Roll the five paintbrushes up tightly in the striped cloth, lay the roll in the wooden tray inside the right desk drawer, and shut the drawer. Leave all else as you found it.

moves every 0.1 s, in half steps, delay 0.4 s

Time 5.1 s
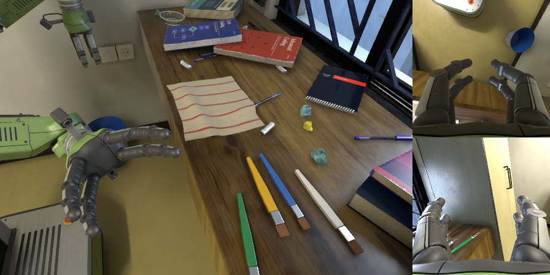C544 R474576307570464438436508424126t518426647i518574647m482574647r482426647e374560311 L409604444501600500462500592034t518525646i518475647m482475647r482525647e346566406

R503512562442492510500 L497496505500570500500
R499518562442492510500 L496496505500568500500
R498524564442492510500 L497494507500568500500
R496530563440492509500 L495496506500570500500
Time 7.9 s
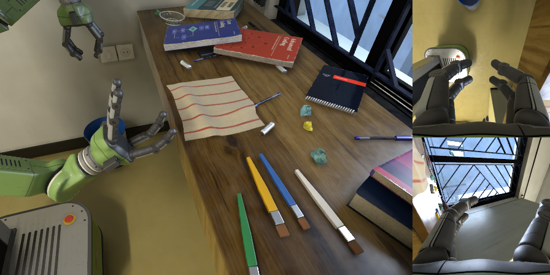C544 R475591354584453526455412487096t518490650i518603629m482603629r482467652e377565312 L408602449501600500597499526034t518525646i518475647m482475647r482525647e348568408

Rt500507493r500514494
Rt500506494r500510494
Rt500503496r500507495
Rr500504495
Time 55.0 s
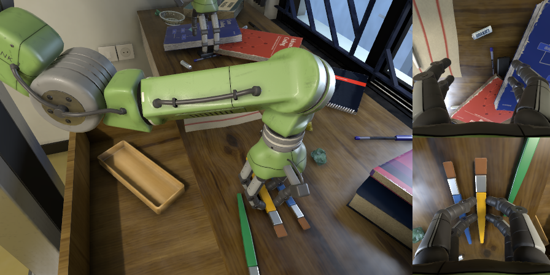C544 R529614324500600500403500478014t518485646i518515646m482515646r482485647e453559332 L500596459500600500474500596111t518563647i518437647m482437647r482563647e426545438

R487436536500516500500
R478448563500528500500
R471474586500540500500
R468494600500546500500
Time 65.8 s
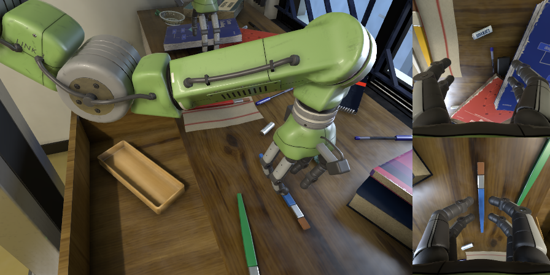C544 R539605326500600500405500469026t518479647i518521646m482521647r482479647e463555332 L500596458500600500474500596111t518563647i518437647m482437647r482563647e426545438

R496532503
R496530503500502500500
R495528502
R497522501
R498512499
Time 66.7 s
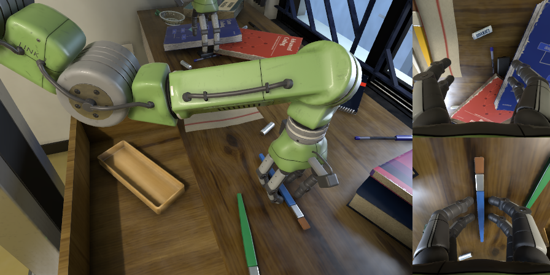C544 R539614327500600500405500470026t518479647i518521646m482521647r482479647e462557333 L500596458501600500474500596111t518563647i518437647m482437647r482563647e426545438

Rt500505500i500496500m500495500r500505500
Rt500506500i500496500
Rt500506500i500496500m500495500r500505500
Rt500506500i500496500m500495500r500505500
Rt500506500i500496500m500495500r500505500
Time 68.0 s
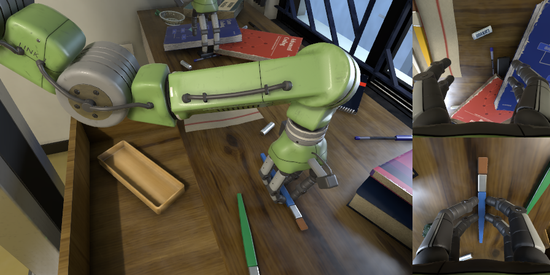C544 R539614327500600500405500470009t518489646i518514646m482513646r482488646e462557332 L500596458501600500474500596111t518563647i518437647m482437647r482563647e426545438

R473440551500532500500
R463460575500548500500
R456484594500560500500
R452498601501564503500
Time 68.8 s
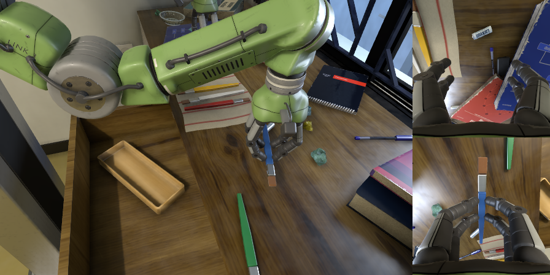C544 R529601347501600500401501515009t518489646i518514646m482513646r482488646e455558339 L500596459500600500474500596111t518563647i518437647m482437647r482563647e426545438

R452498601502566501500
R453498600502566501500
R453500600502564501500
R455502596502562501500
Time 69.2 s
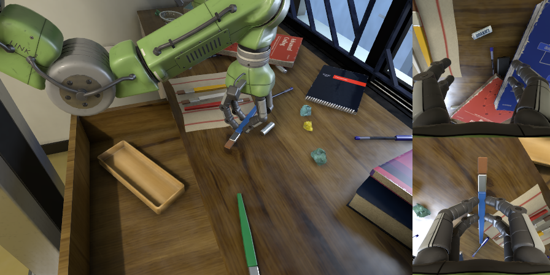C544 R521601366501600500415501553009t518489646i518514646m482513646r482488646e450560343 L500596459500600500474500596111t518563647i518437647m482437647r482563647e426545438

R457506588502558501500
R469520563502542501500
R481536538502524501500
R493544514502512501500
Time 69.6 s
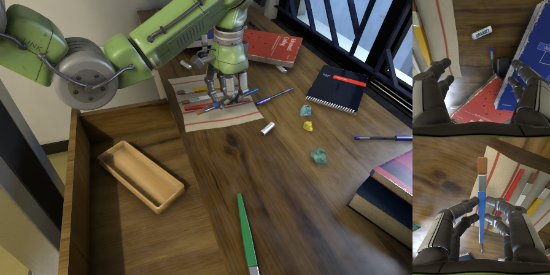C544 R511602388501600499449501586009t518489646i518514646m482513646r482488646e448562349 L500596459500600500474500596111t518563647i518437647m482437647r482563647e426545438

R496538503
R499522497
R499506497
hold
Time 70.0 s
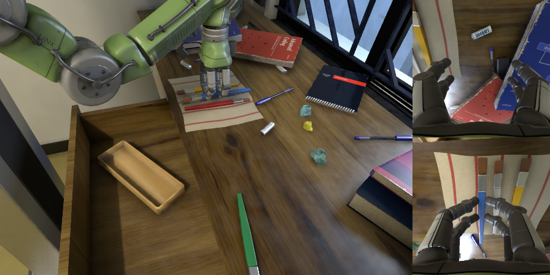C544 R505609400500600499474500597009t518489646i518514646m482513646r482488646e447565354 L500596459501600500474500596111t518563647i518437647m482437647r482563647e426545438

hold
hold
hold
R499500497
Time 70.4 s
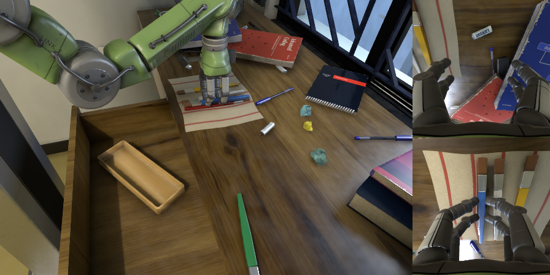C544 R505612400500600500474500597009t518489646i518514646m482513646r482488646e446565353 L500596459501600500474500596111t518563647i518437647m482437647r482563647e426545438

hold
R497498496
hold
hold
R500498496500496500500
R501498494500494500500
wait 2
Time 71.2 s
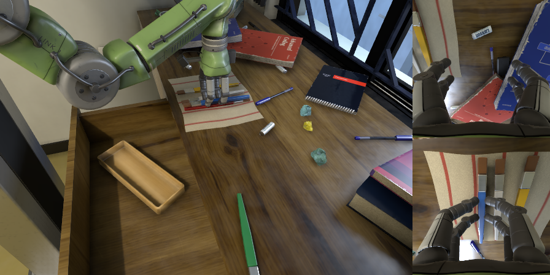C544 R505611399500600500474500597009t518489646i518514646m482513646r482488646e446565353 L500596459501600500474500596111t518563647i518437647m482437647r482563647e426545438

hold
R501498498t500505498i500492497m500491497r500507497
Rt500499500i500499500m500499500r500501500
Ri500501500m500501500r500499500
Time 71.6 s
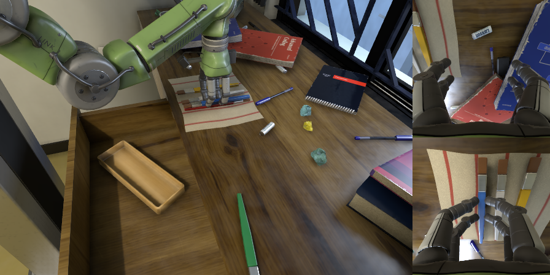C544 R506611399500600500472500596009t518489646i518514646m482513646r482488646e446565353 L500596459501600500474500596111t518563647i518437647m482437647r482563647e426545438

R498498499t500499500i500502500m500502500r500499500
R496496498t500499500i500502500m500502500r500498500
R496492498t500498500i500503500m500502500r500498500
R497474496t500492500i500507500m500507500r500493500
R500456491501496498500t500492500i500505500m500506500
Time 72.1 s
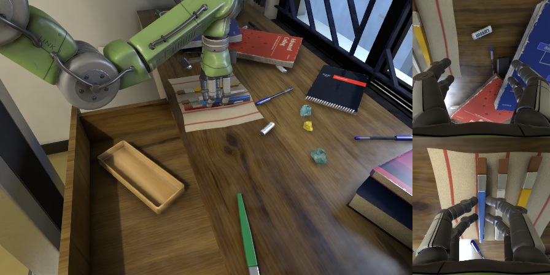C544 R506611399500600500472500596012t518487647i518516646m482514647r482486646e446565353 L500596459501600500474500596111t518563647i518437647m482437647r482563647e426545438

R503454462500484500500i500503500
R507466428500470500500
R509484404500460500500t500499500m500501500
R510496394500456500500r500499500
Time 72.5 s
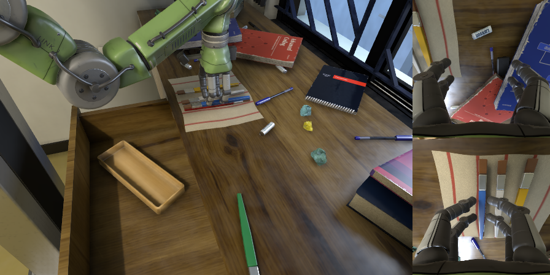C544 R506608398500600500471500596022t518482647i518520646m482519647r482482646e446565353 L500596459501600500474500596111t518563647i518437647m482437647r482563647e426545438

R511502392498456499500
R513504393498456499500
R512504394497456501500
R510504394497456501500e491502478 Le502498501
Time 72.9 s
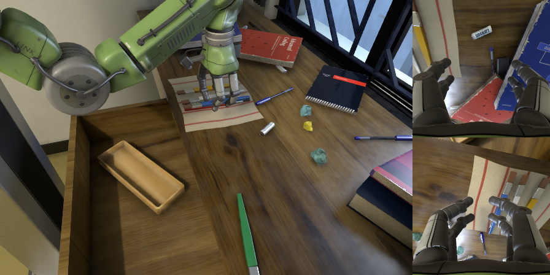C544 R508602380500600501447499585028t518478647i518522646m482522647r482479646e443564345 L500596459501600500474500596111t518563647i518437647m482437647r482563647e426545438

R511504392498456499500
R513504393498454499500
R513504393498454499500
R510504394498456499500
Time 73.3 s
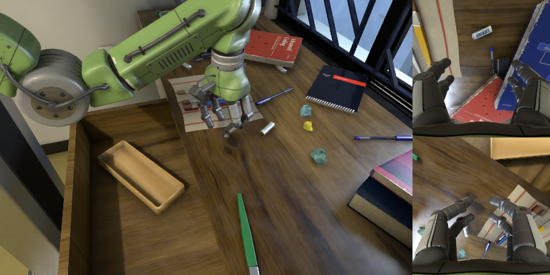C544 R511603357500600501423499563028t518478647i518522646m482522647r482478647e439564339 L500596459501600500474500596111t518563647i518437647m482437647r482563647e426545438

R510504394498456499500
R512504394498456499500
R513504397498456499500
R510502402498460499500
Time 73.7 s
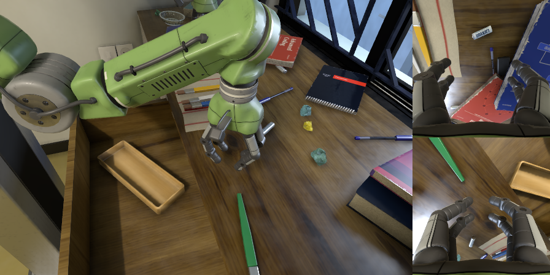C544 R513604337500600501408499539028t518478647i518522646m482522647r482478647e439563336 L500596459501600500474500596111t518563647i518437647m482437647r482563647e426545438

R507500423496468498500
R504500446496476498500
R503500472498488499500
hold
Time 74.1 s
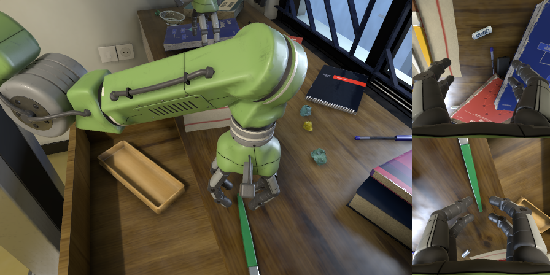C544 R516605313500600501400499505028t518478647i518522646m482522647r482478647e444561330 L500596458501600500474500596111t518563647i518437647m482437647r482563647e426545438

hold
hold
hold
hold
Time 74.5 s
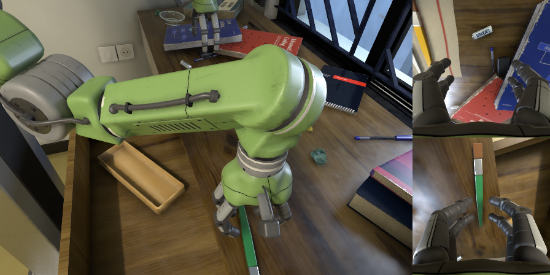C544 R517605305500600501400500494028t518478647i518522646m482522647r482478647e445560328 L500596458501600500474500596111t518563647i518437647m482437647r482563647e426545438

R498498504
hold
hold
hold
R498510490
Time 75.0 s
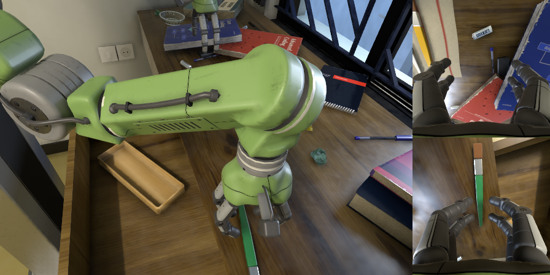C544 R517605305500600500400500494028t518478647i518522646m482522647r482478647e445560328 L500596458500600500474500596111t518563647i518437647m482437647r482563647e426545438

R501522480
R503530479
R502532487
R498530495
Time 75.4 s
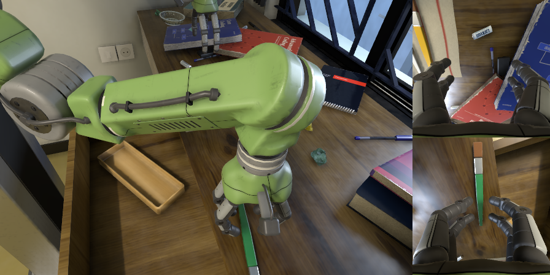C544 R517605306500600500400500494028t518478647i518522646m482522647r482478647e445560328 L500596458500600500474500596111t518563647i518437647m482437647r482563647e426545438

R498524499
R497512501
R497504501
hold
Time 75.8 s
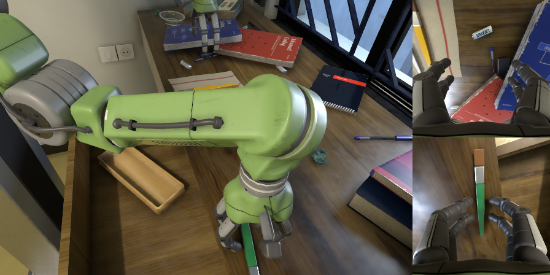C544 R518613302500600500400500494028t518478647i518522646m482522647r482478647e446562327 L500596458500600500474500596111t518563647i518437647m482437647r482563647e426545438

hold
hold
hold
hold
L499500502
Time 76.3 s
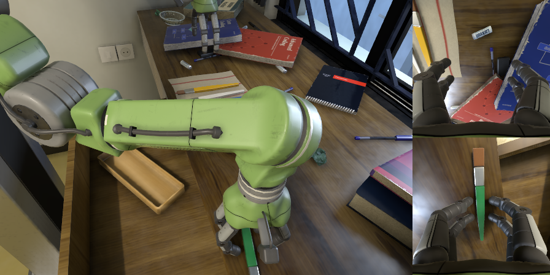C544 R518614302500600500400500494028t518478647i518522646m482522646r482478646e446562328 L500596458501600500474500596111t518563647i518437647m482437647r482563647e426545438

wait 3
Rt500505500i500496500m500495500r500505500 L498498499
hold
Rt500505500i500496500
Rt500505500i500496500m500495500r500505500
Rt500505500i500496500m500495500r500505500
Rt500505500i500496500m500495500
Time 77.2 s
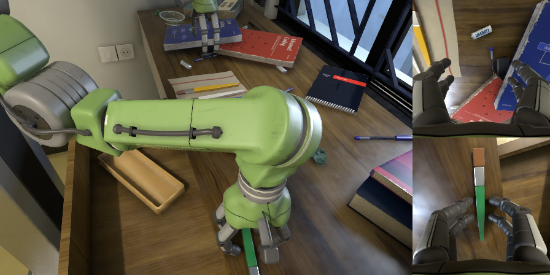C544 R518614302500600500400500494026t518479647i518521646m482521647r482479646e446562327 L500596459501600500474500596111t518563647i518437647m482437647r482563647e426545438

Rt500505500i500495500m500495500r500505500
Rt500503499i500497499m500496499r500504499
Rt500507497i500491496m500490496r500510496
Rt500511495i500485493m500484493r500515493
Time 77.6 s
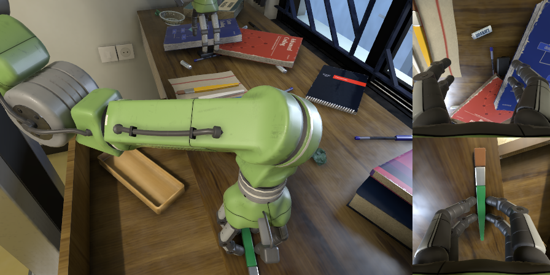C544 R518614302500600500400500494015t518485647i518516646m482515647r482485647e446562328 L500596459500600500474500596111t518563647i518437647m482437647r482563647e426545438

R497488501t500512495i500484493m500484493r500516493
R497464501t500511495
R497444516500506500500
R491438545500516500500
R490450575500526500500
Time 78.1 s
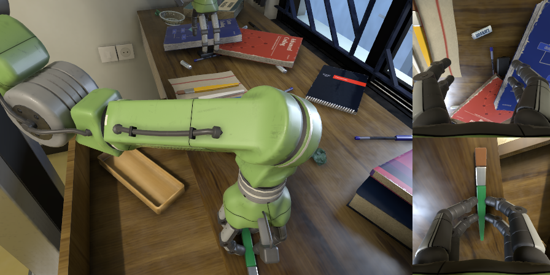C544 R518614302500600500400500494011t518487647i518514646m482513646r482487646e446562328 L500596459500600500474500596111t518563647i518437647m482437647r482563647e426545438

R487474598500536500500
R487492612502540501500
R486498614502540501500
R486500614502540501500
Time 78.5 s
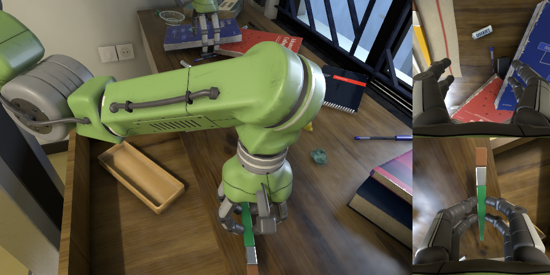C544 R517602310501600500400501505011t518487646i518514646m482513646r482487646e444560330 L500596458500600500474500596111t518563647i518437647m482437647r482563647e426545438

R485502613502542501500
R486500614502542501500
R486498614502540501500
R486498614502540501500
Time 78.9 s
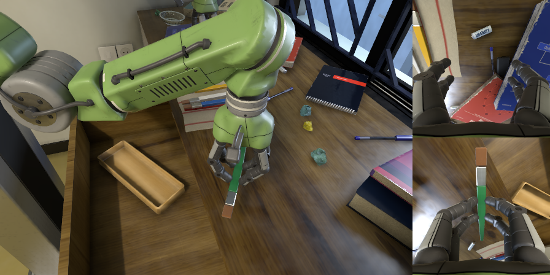C544 R514601331501600499405501530011t518487646i518514646m482513646r482487646e441561334 L500596459500600500474500596111t518563647i518437647m482437647r482563647e426545438

R486500614503542499500
R486498614503542499500
R486498614502540501500
R486498614502540501500
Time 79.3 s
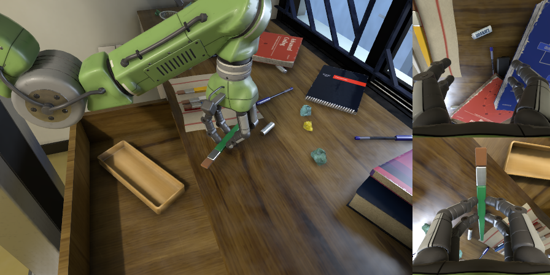C544 R511601358500600499420500560011t518487646i518514646m482513646r482487646e441564340 L500596459500600500474500596111t518563647i518437647m482437647r482563647e426545438

R486498614503542499500
R487498612503542499500
R488500610502540501500
R490512593502532501500e517484542
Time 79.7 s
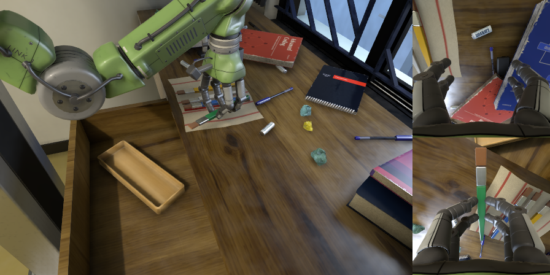C544 R509602379500600499438501579011t518488646i518514646m482513646r482487646e444564345 L500596459500600500474500596111t518563647i518437647m482437647r482563647e426545438

R492530561503522499500e506490525
R496542531503512499500e498502508
R497542510
R500530500503502499500
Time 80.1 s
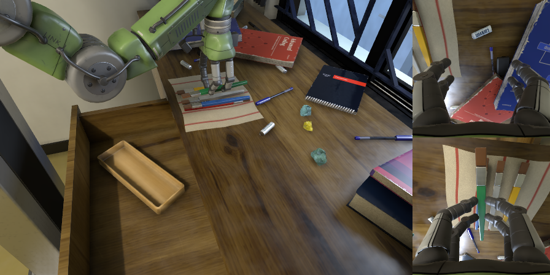C544 R506603405500600499466501594011t518488646i518514646m482513646r482487646e450562357 L500596459500600500474500596111t518563647i518437647m482437647r482563647e426544438

hold
hold
R498498499
hold
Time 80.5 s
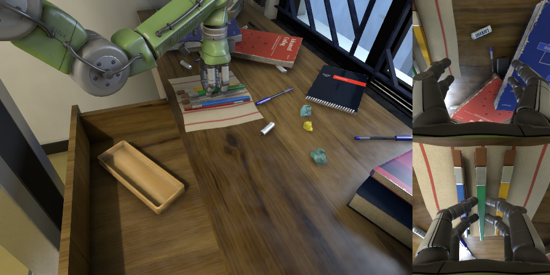C544 R506610409500600499472500596011t518488646i518514646m482513646r482487646e450563359 L500596459501600500474500596111t518563647i518437647m482437647r482563647e426545438

hold
hold
R499500497
R500500496
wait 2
R498498499
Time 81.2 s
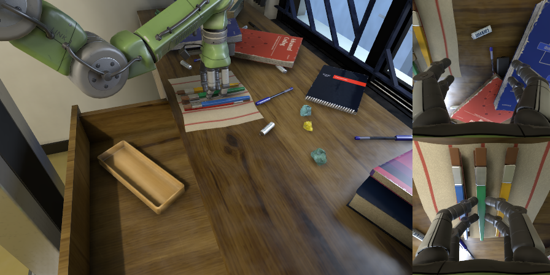C544 R506611409500600500472500596011t518488646i518514646m482513646r482487646e449563358 L500596459501600500474500596111t518563647i518437647m482437647r482563647e426544438

Rt500508497i500488496m500488495r500512495
Rt500503499i500496499m500496499r500504499
R500498500t500499500i500501500m500501500r500499500
R499496502t500499500i500501500m500501500r500499500
Rt500498500i500502500m500502500r500498500
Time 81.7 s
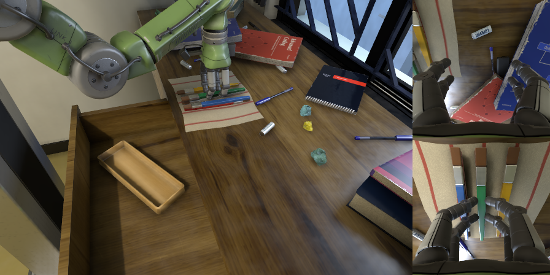C544 R506612409500600500472500596011t518487646i518514646m482513646r482487646e449563358 L500596459501600500474500596111t518563647i518437647m482437647r482563647e426544438

R497494501t500498500i500502500m500502500r500498500
R496490500t500494500i500505500m500505500r500494500
R495474497500496500500t500489500i500511500m500510500r500489500
R496458489501492498500t500490500i500509500m500509500r500490500
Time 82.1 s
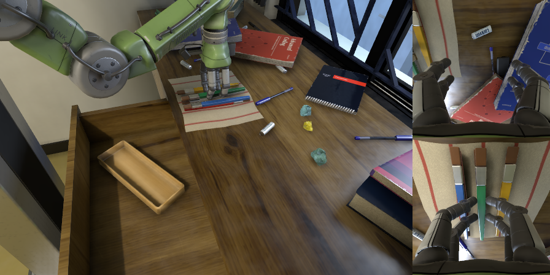C544 R506611409500600500472500596015t518486647i518516647m482515647r482485647e449563358 L500596459501600500474500596111t518563647i518437647m482437647r482563647e426544438

R495454473504476497500m500507500
R492464458506460496500 L498498495
R490478448509448495500 L500500478
R486490446509442495500 L502502456
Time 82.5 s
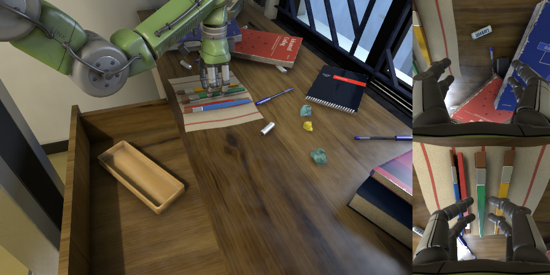C544 R506607409500600500470500595031t518477647i518523647m482522647r482478647e449563358 L500596459501600500474500596111t518563647i518437647m482437647r482563647e426544438

R486498446509442495500 L505504431
R488498447509442495500 L507506414
R488498447509442495500 L508508406
R488498447507442495500 L508508402
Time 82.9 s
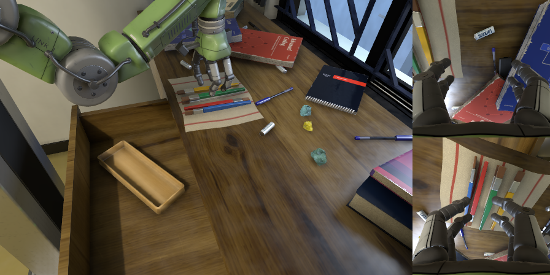C544 R504601400503600506443496582038t518473647i518527647m482527647r482474647e446564353 L500596456500600500474500596111t518563647i518437647m482437647r482563647e426544438

R488498447507442495500 L507508399
R488498447510442494500 L507508399
R487498449510442494500 L509510404
R487498449509442495500 L508514412
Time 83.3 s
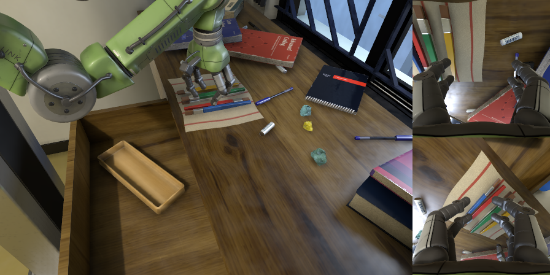C544 R501601388501599515411494545038t518473647i518527647m482527647r482473647e437566343 L502598435500600501474499596111t518563647i518437647m482437647r482563647e425544431

R488498452507446495500 L504526437
R490498457507452495500 L502536465
R491498469504462496500 L500540487
R495498479504474497500 L499536497
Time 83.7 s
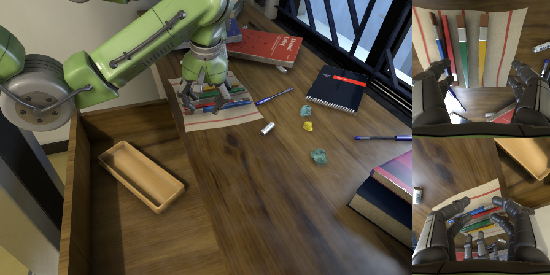C544 R499600378498598521401496509038t518473647i518527647m482527647r482473647e433565339 L504600417500600501474499596111t518563647i518437647m482437647r482563647e427544426

R496500489501486498500e501494498 L497534501e500520500
L496528503
L499516502
L497510501
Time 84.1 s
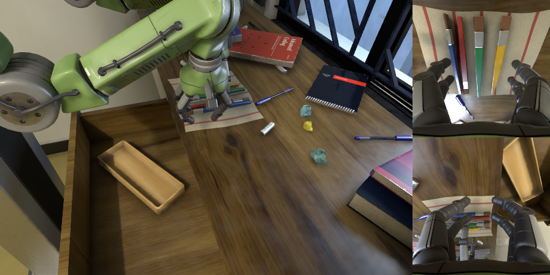C544 R497600370494597525403500478038t518473647i518527647m482527647r482473647e430563337 L505608410500600500474500596111t518563647i518437647m482437647r482563647e429545423

hold
hold
R497498501
hold
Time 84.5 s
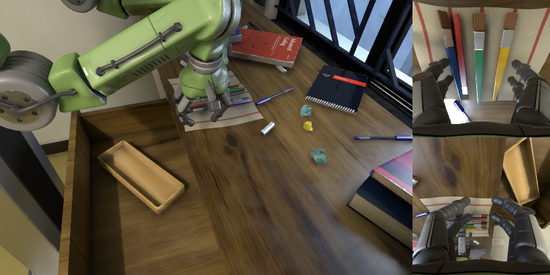C544 R497600369494597525403500474038t518473647i518527647m482527647r482473647e430563337 L505612410501600500474501597112t518563647i518435646m482436646r482563647e429548424

R495498502 L495496502
hold
hold
hold
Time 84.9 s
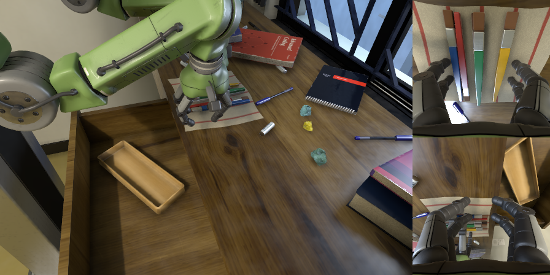C544 R497600369494597525403500474038t518473647i518527647m482527647r482473647e430563337 L505613410500600500474500596111t518563647i518436647m482436646r482563647e429549423

Lt500493500i500505500m500506500r500495500
Lt500488500i500511500m500512500r500489500
R497498501 Lt500488500i500512500m500512500r500488500
Li500512500m500512500r500488500
